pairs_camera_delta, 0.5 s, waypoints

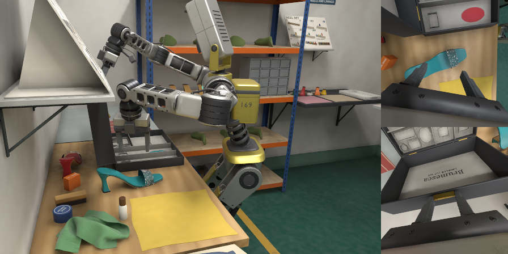R -366 -189 1256, -43 89 13, 31 28 -91, 49. L -193 69 1065, -1 88 48, 100 4 -4, 81. Base. Camera 531, 2 -95 -30

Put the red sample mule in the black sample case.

R: position x=+30 y=-3 z=+10 rotation rx=+0.7 ry=+0.4 rz=-1.2 grip=-10 | L: position x=+0 y=+0 z=+0 | base forward=+0 left=+0 turn_left=+0.0
